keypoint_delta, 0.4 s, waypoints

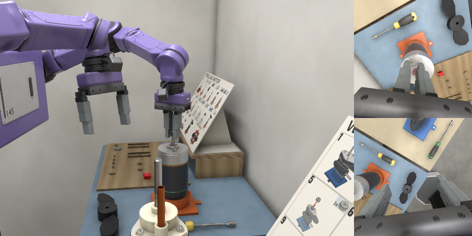R -163 200 686, 13 98 -12, -66 0 -75, 94. L -11 275 848, 1 100 0, -89 0 45, 15. Base. Camera 535, 0 26 97, 100 0 0

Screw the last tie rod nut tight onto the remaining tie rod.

R500500500 L453470562491500493511500508 B500500500
